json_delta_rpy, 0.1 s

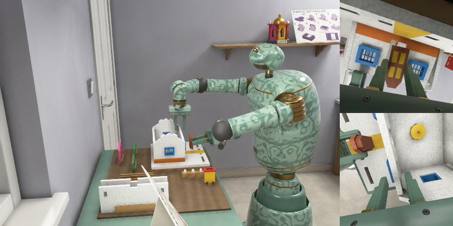R 549 -65 952, 0 0 -100, 100 0 0, 32. L 486 7 900, 98 -1 -22, 0 100 -7, 31. Base. Camera 695 1471 1479, -6 -96 -28, -100 7 -3

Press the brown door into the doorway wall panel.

{"left": {"position": {"x": 8.6, "y": -1.4, "z": -1.5}, "rotation": {"roll": 0.2, "pitch": 0.0, "yaw": -0.4}, "grip": 0.25}}
